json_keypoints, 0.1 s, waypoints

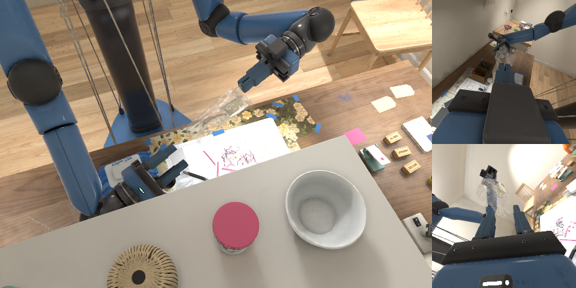R 551 48 336, -32 94 16, 59 32 -74, 40. L 482 239 450, 30 -92 -25, -95 -31 0, 2. Camera 890 5 1016, -44 18 -88, 34 94 2
{"right": {"points": [589.0, -64.7, 317.9, 533.3, 37.9, 358.7, 568.7, 57.3, 314.2]}, "left": {"points": [445.9, 350.1, 479.0, 471.6, 236.1, 449.6, 492.1, 242.8, 449.6]}}

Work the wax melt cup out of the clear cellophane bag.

{"right": {"points": [587.4, -65.1, 318.6, 532.0, 37.7, 359.2, 568.0, 57.0, 315.1]}, "left": {"points": [434.5, 348.3, 492.4, 460.6, 234.4, 463.2, 479.7, 240.5, 463.2]}}
